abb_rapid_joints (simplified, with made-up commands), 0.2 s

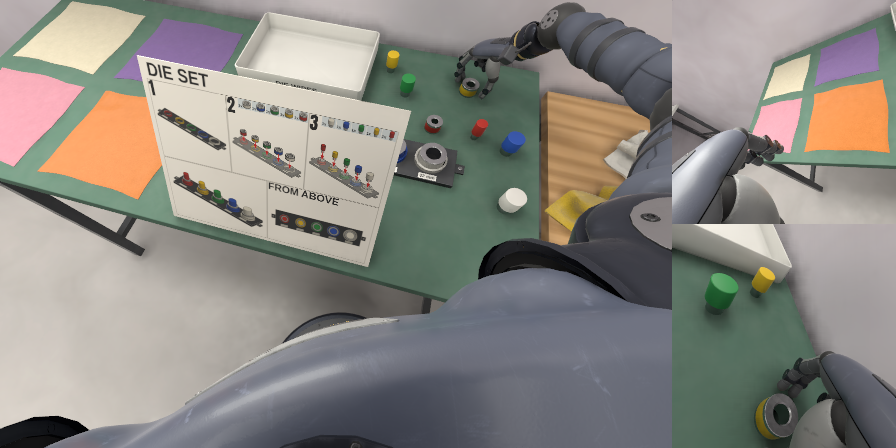R joints 57 65 -71 54 110 -42 -40, 586 -561 25, 0 0 -100, 97 25 0, 61, tips 15 9 124, 23 85 126, 6 85 125, -10 41 66, -21 39 60. L joints 31 78 4 113 78 -93 22, 454 435 333, 0 0 -100, -100 0 0, 96, tips 15 12 123, 21 -106 124, 4 -106 125, -13 -107 122, -28 -104 102. Torso joints 738. Base. Head -20 66. Camera 106 -20 576, 38 -14 -91, -34 -94 0
T_ROB_R: MoveAbsJ [57.4,65.4,-71.2,54.4,109.5,-42.2,-40.3], v10, fine, tool0;
T_ROB_R: g_MoveTo 60.7;
T_ROB_R: Set_thumb [14.7,9.1,124.2];
T_ROB_R: Set_index [23.4,84.6,125.6];
T_ROB_R: Set_middle [6.2,84.9,125.0];
T_ROB_R: Set_ring [-9.5,40.6,65.9];
T_ROB_R: Set_little [-20.9,38.8,59.6];
T_ROB_L: MoveAbsJ [31.2,78.3,3.8,113.4,78.3,-92.7,22.1], v10, fine, tool0;
T_ROB_L: g_MoveTo 96.0;
T_ROB_L: Set_thumb [15.0,12.0,123.1];
T_ROB_L: Set_index [21.1,-105.6,124.2];
T_ROB_L: Set_middle [3.9,-106.2,125.3];
T_ROB_L: Set_ring [-12.6,-106.9,121.5];
T_ROB_L: Set_little [-28.2,-104.4,102.2];
Set_torso [738.3];
Set_base [0.0,0.0,0.0];
Set_head [-19.9,65.9];

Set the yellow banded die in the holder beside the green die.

T_ROB_R: MoveAbsJ [57.4,65.7,-71.3,55.1,109.3,-42.0,-39.8], v20, fine, tool0;
T_ROB_R: g_MoveTo 58.1;
T_ROB_R: Set_thumb [14.7,11.8,124.2];
T_ROB_R: Set_index [23.9,82.6,125.6];
T_ROB_R: Set_middle [6.2,81.8,125.0];
T_ROB_R: Set_ring [-9.6,40.7,65.4];
T_ROB_R: Set_little [-20.6,38.8,59.6];
T_ROB_L: MoveAbsJ [31.1,78.3,3.9,113.5,78.3,-92.7,22.0], v10, fine, tool0;
